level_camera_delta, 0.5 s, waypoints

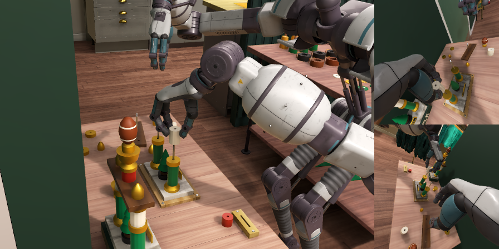R -64 402 1209, 0 100 0, -18 0 -98, 48, tips 21 24 153, 33 92 155, 9 92 155. L -6 477 872, 0 100 5, 93 2 -36, 22, tips 21 -34 153, 35 -76 155, 9 -77 154. Base. Camera 698, 3 47 88, 100 -6 0

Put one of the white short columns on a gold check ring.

R500500500500500500501t500500500i500500499m500501499 L501554501500500500485t503489498i498508498m500503499 B500500500
